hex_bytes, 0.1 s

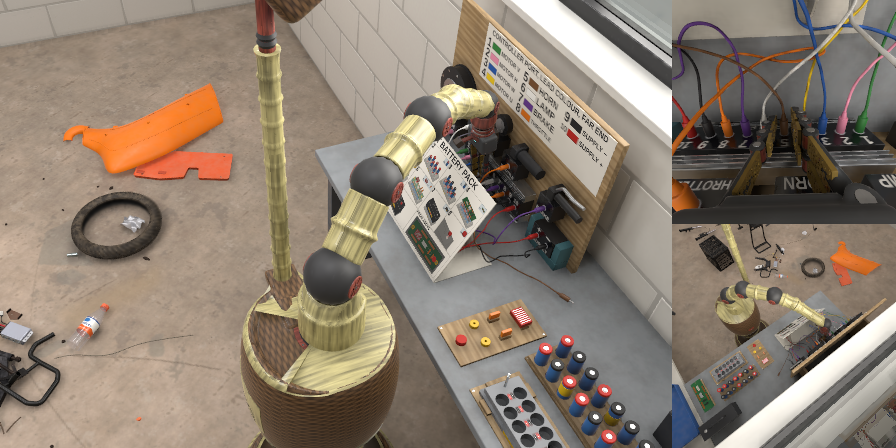R 473 1408 1582, 14 99 6, -38 0 93, 23. Base. Camera 1483, 1 72 69, 100 -1 0

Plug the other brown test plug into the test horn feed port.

8098037D97FA7EF801D41800800800
